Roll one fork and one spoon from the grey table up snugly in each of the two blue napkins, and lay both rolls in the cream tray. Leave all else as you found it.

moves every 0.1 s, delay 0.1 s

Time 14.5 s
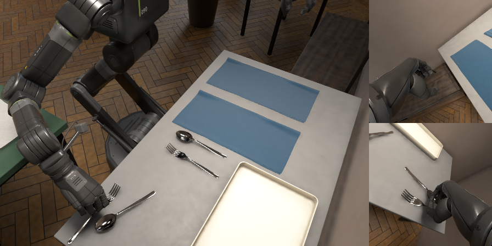C550 R446680334499600500583500444000t517542607i519554608m506543574r490540567l479539560e383649408 L609630504500600500415500553039t515480624i521426625m504426625r488425622l473423609e562628574

Rt499485501i498514499
Rt499485499i498515500
Rt500488500
Rt500492501
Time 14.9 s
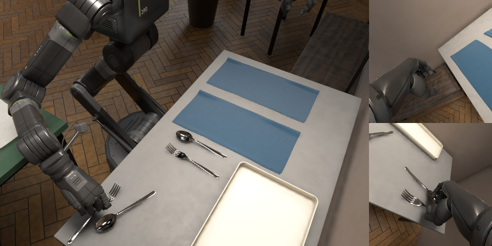C550 R446680334499600500583500444015t517527606i517570608m506543574r490540567l479539560e383649408 L609630504500600500415500553039t515480624i521426625m504426625r488425622l473423609e562628574

Rt500496500
hold
hold
R500500501
R500501501
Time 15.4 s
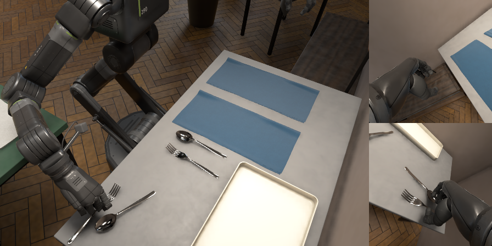C550 R446680334499600500583500444019t517523607i517571608m506543574r490540567l479539560e383649408 L609630504500600500415500553039t515480624i521426625m504426625r488425622l473423609e562628574

R500502501
R501502500
R501501500500500499500
R501500500
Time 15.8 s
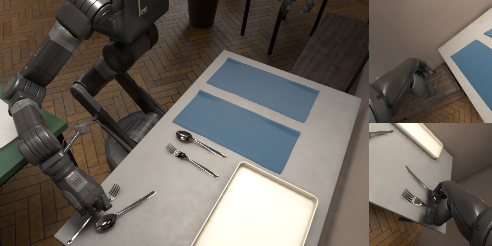C550 R446681335500600500583500444019t517523606i517571608m506543574r490540567l479539560e383650409 L609630504500600500415500553039t515480624i521426625m504425625r488425622l473423609e562628574

hold
hold
R500505501t500503500i500497500
R500512502t501505500i501495500
R500518502500499501500i501495500
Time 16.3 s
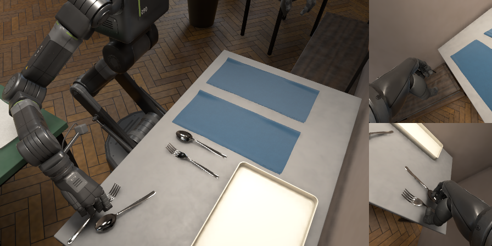C550 R446682335500600500583500444019t517523606i517570608m506543574r490540567l479539560e384650409 L609630504500600500415500553039t515480624i521426625m504426625r488425622l473423609e562628574

R500519501i501494500
R500516501t500502500i500495500
R500511501i500495500
Rt500502500i501494500
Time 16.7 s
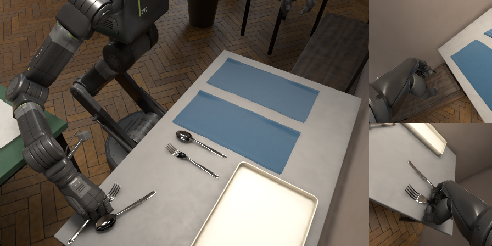C550 R445690335500600500583500445010t517528607i518563608m506543574r490540567l479539560e384652411 L609630504500600500415500553039t515480624i521426625m504425625r488425622l473423609e562628574

Rt500503500i501494500
Rt500504500i501494500
Rt500504500i500494500
Rt500504500i500494499
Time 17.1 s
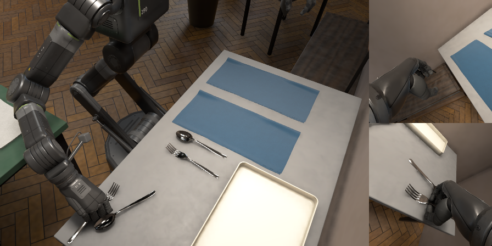C550 R445691335500600500584500445003t517532607i519557609m506543574r490540567l479539560e384653411 L609630504500600500415500553039t515480624i521426625m504425625r488425622l473423609e562628574

Rt500504500
Rt500500499i500498498r500500499
Rt501502498i501496498m500500499r500500498l500500499
R501498501i501496497m500500497r500500497l500500497
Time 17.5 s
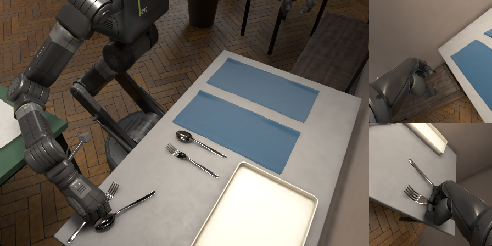C550 R445691335500600500583500445000t517533607i519554608m506543574r490540566l479539560e384653411 L609630504500600500415500553039t515480624i521426625m504425625r488425622l473423609e562628574

R501495501t501504498i501496498r500500497
R500491500t500504498m500500497r500500497l500500497
R500487500i501495499m500500497r500500497
R500482501t500504498m500500497l500501498
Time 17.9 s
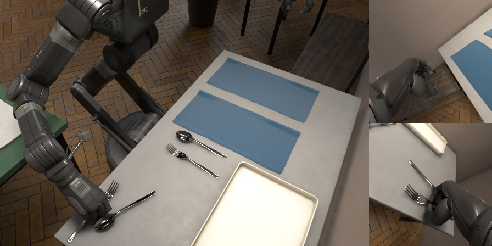C550 R445689335500600500583500445000t518534607i519553608m506543571r490540563l479539557e384652411 L609630504500600500415500553039t515480624i521426625m504426625r488425622l473423609e562628574

R501479501i500495498r500501498
R501481500t500505498i500495497m500501498l500501499
R501485500
R500491500i501494496r500501499
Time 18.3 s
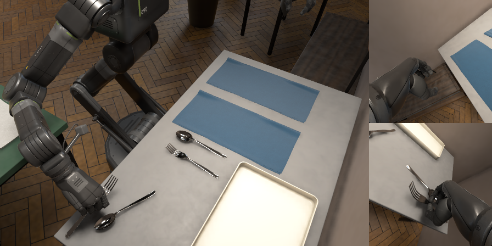C550 R445682335500600500584500445000t518535606i519552609m506543568r490541560l478540555e383650410 L609630504500600500415500553039t515480624i521426625m504426625r488425622l473423609e562628574

hold
hold
hold
R506496504
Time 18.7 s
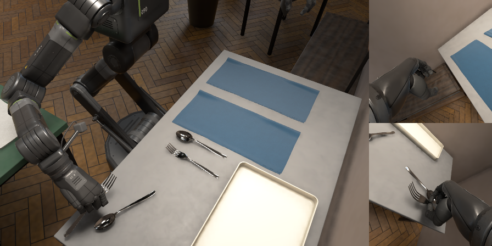C550 R445680335500600500584500445000t517535606i519552609m506544567r490542560l478540554e383649409 L609630504500600500415500553039t515480624i521426625m504425625r488425622l473423609e562628574

R512493509
R521490516
R528488522
R537486529
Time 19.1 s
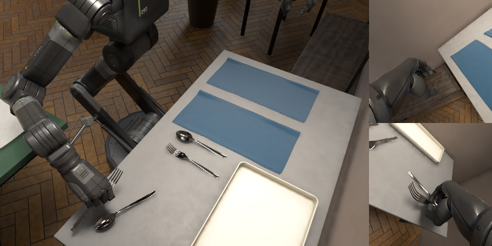C550 R452677341500600500583500445000t517535606i519552609m506544567r490542560l478540554e384650409 L609630504500600500415500553039t515480624i521426625m504425625r488425622l473423609e562628574

R543486533
R547489536
R547492536
R547495536
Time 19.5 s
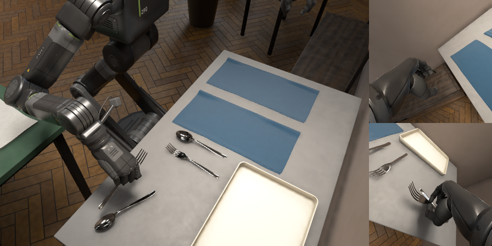C550 R470673355499600500583501445000t517535606i519552609m506544567r490542560l478540554e387650405 L609630504500600500415500553039t515480624i521426625m504425625r488425622l473423609e562628574

R546497535
R547499536 L500500500
R547499536
R547499536
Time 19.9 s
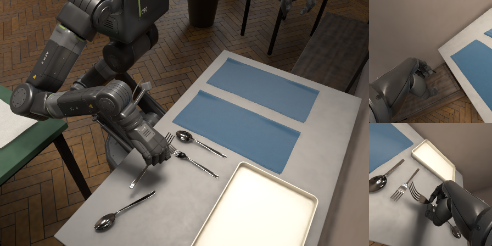C550 R489673369499600500583501445000t517535606i519552609m506544567r490542560l478540554e397650396 L609630504500600500415500553039t515480624i521426625m504425625r488425622l473423609e562628574

R547499537
R547499537
R547499537
R547499537
